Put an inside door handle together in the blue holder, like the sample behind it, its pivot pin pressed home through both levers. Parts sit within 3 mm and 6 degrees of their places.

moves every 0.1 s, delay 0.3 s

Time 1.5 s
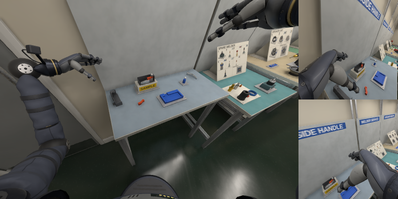C546 R551515340443559558554474580096t515488623i521606624m504606625r487607622l472604602e625546279 L438560363580558516497531405096t515512623i521394624m504394625r487393622l472396602e405607287 E501546

hold
R500498500 L500498500
R500493500e500493500 L500493500e500493500
R500486500e500485500 L500486500e500485499
R500479499e500479500 L500479499e500479500
R500474499e499476501 L500474499e499476502
R500473499e498476502 L500473500e499475503
R500477500e499478501 L500476500e499477501
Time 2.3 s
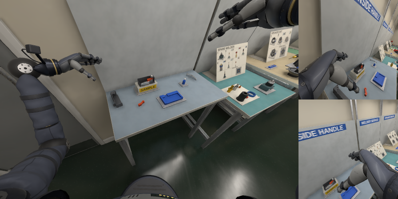C546 R551514340443559558554474580096t515488623i521606624m504606625r487607622l472604602e625547279 L438560363580558516497531405096t515512623i521394624m504394625r487393622l472396602e405608287 E501546

R500480501e500479500 L500480500e500479500
R500480500e500479499 L500480500e500480499
R500478499e500478500 L500478500e500479500
R500479499e500479500 L500479500e500479500
R500479500e500479500 L500479500e500480500
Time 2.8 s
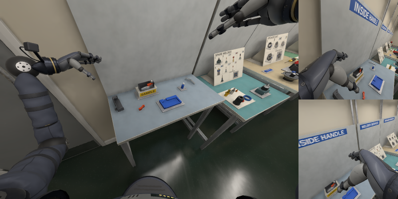C546 R551513340443559558554474580096t515488623i521606624m504606625r487607622l472604602e625546280 L438559363580558516497531405096t515512623i521394624m504394625r487393622l472396602e405607288 E501546

R500480500e500480500 L500480500e500480500
R500481500e500481500 L500481500e501481499
R500482500e501481499 L500482499e501481498
R500485500e502482497 L500485499e502483496
R500491500e502489498 L500491500e501489498
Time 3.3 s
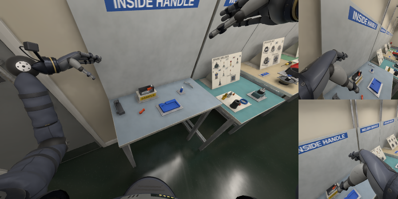C546 R551513340443559558554474580096t515488623i521606624m504606625r487607622l472604602e625546280 L438558363580558516497531405096t515512623i521394624m504394625r487393622l472396602e405606288 E501546

hold
hold
hold
hold
L500499499
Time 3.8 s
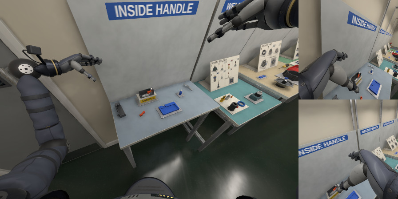C545 R551515340443559558554474580096t515488623i521606624m504606625r487607622l472604602e625546279 L438560363580558516497531405096t515512623i521394624m504394625r487393622l472396602e405607287 E501546

hold
Li501500500r500508501l500501501
Li502500500m501500500r500538496l502520507
Lm502500500r502562471l505552498
Lr503552451l507561471
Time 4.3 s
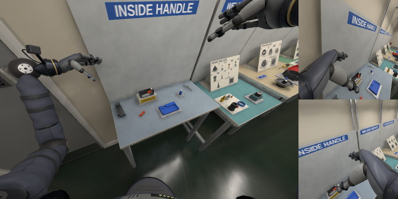C545 R551515340443559558554474580096t515488623i521606624m504606625r487607622l472604602e625546280 L438560363580558516497531405096t515512623i521394624m504394625r487393622l472396602e405607288 E501546

Li501500500r503524452l505539452
Lr501504474l502512465
Ll500499484
hold
L500501500499496500500t500492501i500511501m500508500r500500499l500499497
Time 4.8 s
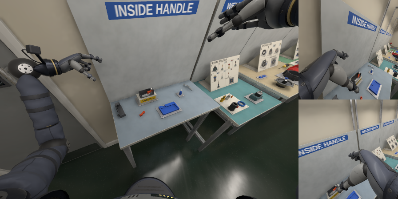C545 R551515340443559558554474580096t515488623i521606624m504606625r487607622l472604602e625546279 L438560363580558516497531405096t515512623i523395624m506394625r490460571l479462569e405607287 E501546

L501504499497489500500t500488501i500515501m500512500
L502513498494480501500t500487501i500513500m500512500
L504523498491472502500t500488500i500511500m500512500
L505531498490468502500t500487500i500512500m500512500e512519483
L505536499489467503500t500488500i500511500m500512500e518518488
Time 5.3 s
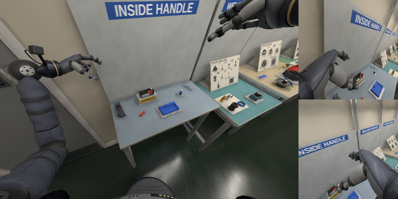C546 R551515340443559558554474580096t515488623i521606624m504606625r487607622l472604602e625546279 L438562363577559523507528404082t515502624i524408626m506403625r490460566l478461560e405608286 E501546

L505539500489467503500t500495500i500505500m500506500
L505540501489466503500t500497500i500502500m500505500
L505542501491466503500t500497500i500501500m500504500
L505543501493466503500t500501500m500501500
L506545500496466503500t500492499i500505499m500504499r500500499l501500499
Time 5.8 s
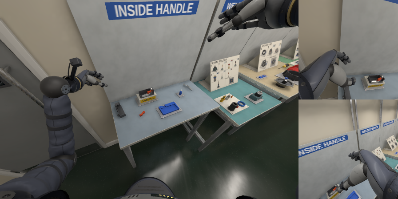C545 R551515340443559558554474580096t515488623i521606624m504606625r487607622l472604602e625546279 L439580363552569550560512421052t515487624i524422625m506419625r490460566l478461560e412617278 E501546

L506546500498466503500t500498500i500501500m500501500r500499500l501500500e531513491
L507547501501466502500t500492499i500503500m500504499r500500499l500500499e532511491
L506548502503466501500t500502500i500498500m500499500r500500501l500501500e535509492
L506548502505466500500i500498500e537507495
L506548501506466499500e538503499
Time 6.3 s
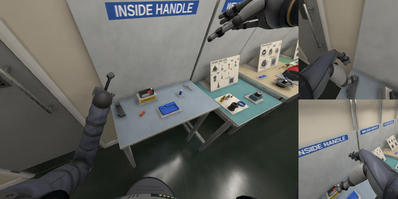C545 R551515340443559558554474580096t515488623i521606624m504606625r487607622l472604602e625546280 L440604364512575565595511470043t515482624i524425625m506424625r490460566l479461559e427625274 E501546

L506546501507468499500e536498505
L506544502506470498500e523492515
L504538502505474497500e511489521
L501528502503481498500e505490520
L500517501501489498500e503493513
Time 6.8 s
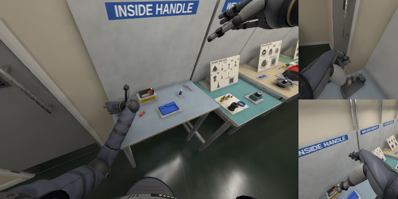C545 R551515340443559558554474580096t515488623i521606624m504606625r487607622l472604602e625546279 L442629365471568567595509531046t515484624i524423625m506423625r490460566l479461559e446628272 E501546

L500506500500495498500e501496506
hold
hold
hold
L501505500500501500500t500492500i500508500m500508500
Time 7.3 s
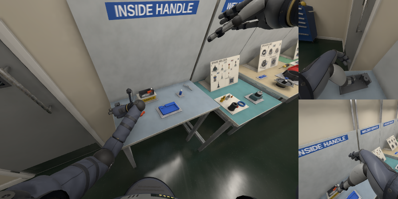C546 R551515340443559558554474580096t515488623i521606624m504606625r487607622l472604602e625546279 L442640365457566561584505554046t515484624i524423625m506423625r490460566l479461559e450623280 E501546

L502511500t500488500i500512500m500511500e496501500
L503515501500501500500t500489500i500512500m500511500
L503516501500502500500t500491500i500505500
L502518500t500498500i500505500m500504500
L501519500t500498500m501504500e498500500
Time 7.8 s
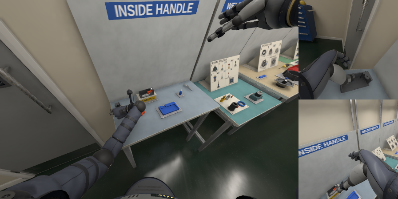C545 R551515340443559558554474580096t515488623i521606624m504606625r487607622l472604602e625546279 L443642365458566561584505553028t515475624i524432625m506432625r490460566l479461559e449623280 E501546

L500515500t500498500i500502500m500501500l500499500e497499502
L500510500t501486496i499506498m500506498r500500498l500499498
L500505500t500498500i500502500m500501500r500500499l500499500
L500502499t501490497i499506498m500506498r500500498l500500499
Lt499506502i500497501m500498501r500500501l500500501
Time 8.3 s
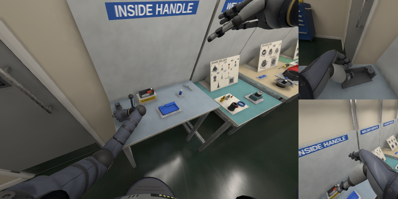C546 R551515340443559558554474580096t515488623i521606624m504606625r487607622l472604602e625546279 L444651366459567562585505552015t515469624i524439625m506438625r490460566l479461559e449624279 E501546

hold
Lt499506502i501497501m500498501
Lt500497501i501504501m500504501
Lt500495500i500505500
Lt500494500i500506500m500505500
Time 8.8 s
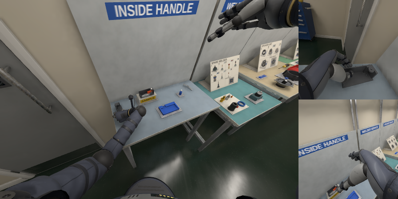C545 R551515340443559558554474580096t515488623i521606624m504606625r487607622l472604602e625546279 L444652365459567562585504552012t515467624i523439625m506439625r490460566l478461559e449624279 E501546

Lt500495500i500507500m500506500
Lt500495500m500505500
Lt500497499i499503499m500501499
Lt501491496i498504497m500502497r500500498l501500499
Lt502485494i498506497m499505497r500500497l501500497
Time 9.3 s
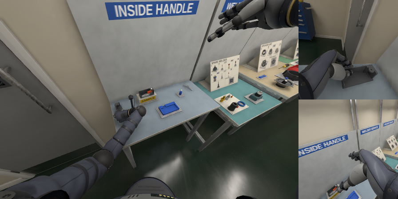C545 R551515340443559558554474580096t515488623i521606624m504606625r487607622l472604602e625546279 L444652365459567562585504552001t515462625i525446627m506446626r490460566l478461559e449624279 E501546

L500499500t502485494i498506496m499505497
L500498500t502486495i498508497m500506498r500500497l500500497
L500493500m500506497r500500497
L500487500r500500497l500500498
L500482500r500500497l501499498
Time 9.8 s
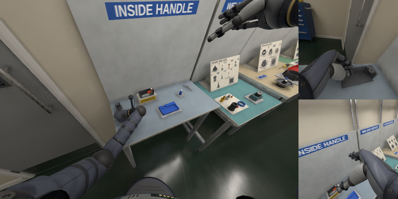C546 R551515340443559558554474580096t515488623i521606624m504606625r487607622l472604602e625546279 L444652365459567562585504552000t515460624i524446626m506446625r490460563l479460557e449624279 E501546

L499480500
L499484500r500499497l500499498
hold
hold
Lr499499499l500499499
